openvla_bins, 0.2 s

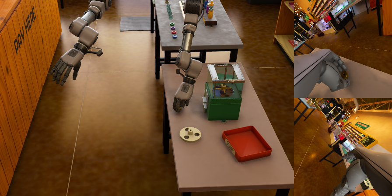R -354 -81 1658, -35 88 33, -35 21 -91, 96, tips 15 -12 123, 26 105 124, 5 106 125, -16 106 122, -40 102 103. L 166 47 1928, -4 80 59, 50 -50 71, 30, tips 15 -24 125, 22 -69 126, 5 -69 125, -12 -41 59, -28 -39 53. Base. Camera 1179, -1 -81 -58

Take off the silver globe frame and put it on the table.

128 128 128 128 128 128 255 128 128 128 128 128 128 128 128 128 128 128 128 128 128 128 128 125 126 128 128 128 81 128 128 128 128 128 128 128 128 128 128 129 130 128 129 130 128 128 128
